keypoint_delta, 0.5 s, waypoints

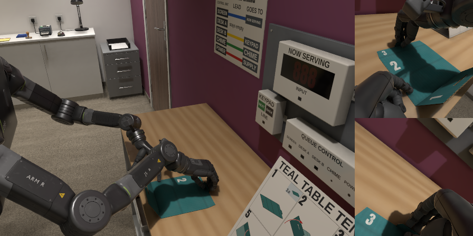R 79 675 786, 22 97 6, 94 -23 25, 5, tips 15 37 124, 21 58 126, 4 58 126, -12 58 122, -28 60 109. L -134 675 838, -18 69 -70, -98 -12 14, 67, tips 15 12 123, 15 -97 126, 6 -43 74, -10 -40 67, -21 -39 60. Base. Camera 695, -1 46 89, 100 3 0

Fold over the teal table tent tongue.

R513499503456502490449512488t500499500i500498499m500499500r500500500 L499507499499499501489503502t500500500i496504500m500500500r500500499l500500500 B500500500
